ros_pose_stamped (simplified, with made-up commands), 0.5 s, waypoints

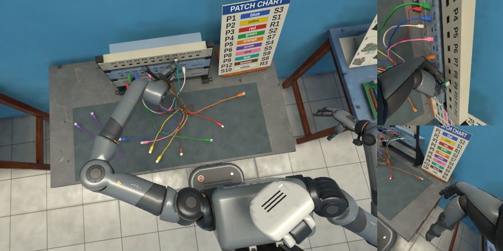R 309 -419 224, -7 29 -95, 98 18 -2, 96, tips 17 -13 122, 29 106 123, 6 107 125, -18 107 121. L 657 193 294, 68 -71 -17, -20 -41 89, 6, tips 17 -36 124, 25 -58 124, 6 -58 124, -14 -43 57. Base. Camera 186 198 1196, 21 -3 -98, -15 -99 0
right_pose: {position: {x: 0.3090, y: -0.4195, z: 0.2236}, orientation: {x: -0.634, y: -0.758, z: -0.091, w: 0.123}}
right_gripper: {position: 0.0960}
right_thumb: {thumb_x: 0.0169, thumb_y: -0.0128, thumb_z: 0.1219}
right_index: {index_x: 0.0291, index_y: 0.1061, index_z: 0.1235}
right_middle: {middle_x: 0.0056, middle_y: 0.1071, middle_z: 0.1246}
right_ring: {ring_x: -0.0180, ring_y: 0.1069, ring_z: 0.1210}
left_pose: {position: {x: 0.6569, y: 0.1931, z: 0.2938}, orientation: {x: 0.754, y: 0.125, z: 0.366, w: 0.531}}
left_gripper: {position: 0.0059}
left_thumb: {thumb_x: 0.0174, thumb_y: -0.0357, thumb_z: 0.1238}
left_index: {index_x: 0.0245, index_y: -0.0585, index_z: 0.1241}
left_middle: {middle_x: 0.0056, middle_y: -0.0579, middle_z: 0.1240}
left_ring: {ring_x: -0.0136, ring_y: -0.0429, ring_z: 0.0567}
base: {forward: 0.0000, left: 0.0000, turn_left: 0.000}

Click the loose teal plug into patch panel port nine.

right_pose: {position: {x: 0.3090, y: -0.4196, z: 0.2236}, orientation: {x: -0.634, y: -0.758, z: -0.091, w: 0.123}}
right_thumb: {thumb_x: 0.0168, thumb_y: -0.0127, thumb_z: 0.1219}
right_index: {index_x: 0.0291, index_y: 0.1059, index_z: 0.1235}
right_middle: {middle_x: 0.0056, middle_y: 0.1070, middle_z: 0.1246}
right_ring: {ring_x: -0.0180, ring_y: 0.1068, ring_z: 0.1211}
left_pose: {position: {x: 0.6660, y: 0.1929, z: 0.2943}, orientation: {x: 0.754, y: 0.124, z: 0.365, w: 0.532}}
left_gripper: {position: 0.0000}
left_thumb: {thumb_x: 0.0195, thumb_y: -0.0471, thumb_z: 0.1205}
left_index: {index_x: 0.0245, index_y: -0.0531, index_z: 0.1222}
left_middle: {middle_x: 0.0056, middle_y: -0.0507, middle_z: 0.1208}
left_ring: {ring_x: -0.0134, ring_y: -0.0421, ring_z: 0.0562}
